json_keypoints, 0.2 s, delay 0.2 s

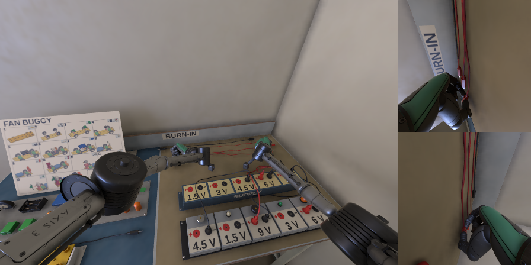R 687 -377 5, 17 -79 -59, 98 21 0, 1, tips 18 34 106, 18 57 108, 6 44 63, -10 42 57, -22 42 52. L 622 139 8, -7 81 -58, -100 -9 0, 2, tips 18 -33 107, 19 -55 109, 6 -45 64, -10 -43 57, -22 -42 51. Base. Head 0 31. Camera 132 0 541, 80 0 -59, 0 -100 0
{"right": {"points": [666.0, -282.2, 75.5, 676.4, -379.2, 4.8, 697.1, -374.6, 4.8], "thumb": [17.9, 34.3, 106.3], "index": [18.4, 56.6, 108.3], "middle": [6.3, 44.3, 63.5], "ring": [-10.3, 42.4, 56.8], "little": [-21.5, 41.5, 51.6]}, "left": {"points": [630.4, 41.5, 77.6, 611.3, 137.7, 7.5, 633.0, 139.6, 7.6], "thumb": [17.6, -33.2, 107.0], "index": [18.5, -55.3, 108.6], "middle": [6.5, -44.6, 63.7], "ring": [-10.3, -42.6, 56.7], "little": [-22.0, -42.0, 51.3]}, "base": [0.0, 0.0, 0.000], "head": [0.001, 0.540]}

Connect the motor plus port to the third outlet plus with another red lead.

{"right": {"points": [666.4, -278.4, 97.4, 677.4, -375.4, 26.9, 696.9, -371.1, 26.9], "thumb": [19.7, 46.5, 100.1], "index": [21.0, 45.1, 101.8], "middle": [6.3, 45.6, 62.2], "ring": [-10.3, 43.4, 55.4], "little": [-21.5, 41.5, 50.7]}, "left": {"points": [631.4, 37.6, 99.4, 613.2, 133.8, 29.4, 633.1, 135.6, 29.5], "thumb": [18.6, -43.7, 100.4], "index": [21.6, -41.1, 100.2], "middle": [6.5, -45.1, 62.2], "ring": [-10.3, -43.6, 55.2], "little": [-22.0, -41.9, 50.3]}, "base": [-0.1, 0.1, 0.000]}
